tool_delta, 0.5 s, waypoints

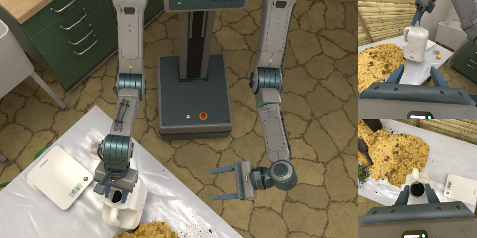R -190 972 146, -15 89 -44, -96 -2 29, 42. L 111 1010 187, -90 43 -4, -5 0 100, 70. Camera 1267, 0 93 38, 100 0 0

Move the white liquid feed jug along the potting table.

R489491482518491458490 L500501499500500500500
